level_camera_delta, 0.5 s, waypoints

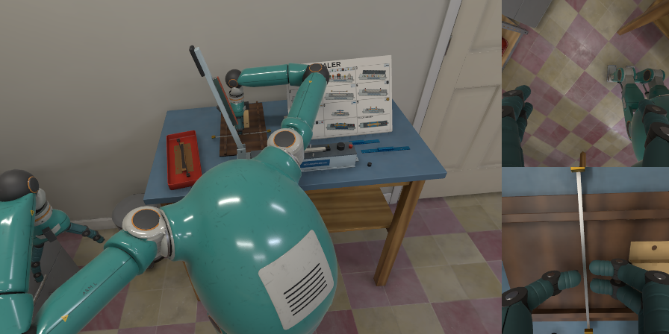R -107 792 1133, -1 100 -1, -7 1 100, 9, tips 0 -13 130, 12 12 131, -12 12 131. L -493 652 455, 0 100 0, 78 0 63, 126, tips 0 75 145, 12 -74 147, -12 -74 147. Base. Camera 826, -5 66 75, 100 8 0

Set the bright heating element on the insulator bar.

R507523501500499500499t500499499i500500500m500500500 L500500499
